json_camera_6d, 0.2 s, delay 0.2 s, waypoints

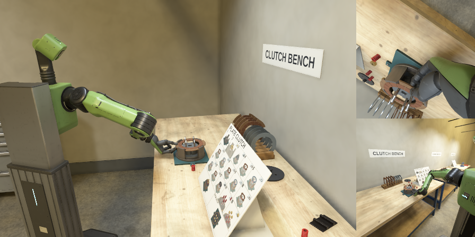R -13 146 1390, 99 -14 -5, 15 95 27, 0, tips 16 40 123, 24 53 125, 8 53 125, -11 43 55. Base. Camera 646, -5 -95 -32
{"arm": {"position": [-0.013, 0.146, 1.390], "rotation": [-0.014, 0.279, -0.960, 0.148, 0.950, 0.274], "gripper": 0.000, "thumb": [0.016, 0.040, 0.123], "index": [0.024, 0.053, 0.125], "middle": [0.008, 0.053, 0.125], "ring": [-0.011, 0.043, 0.055]}, "base": [0.000, 0.000, 0.000]}

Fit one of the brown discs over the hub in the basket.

{"arm": {"position": [-0.013, 0.159, 1.394], "rotation": [-0.010, 0.287, -0.958, 0.117, 0.952, 0.283], "gripper": 0.000, "thumb": [0.018, 0.061, 0.114], "index": [0.022, 0.046, 0.123], "middle": [0.006, 0.043, 0.119], "ring": [-0.011, 0.042, 0.056]}, "base": [0.000, 0.000, 0.000]}
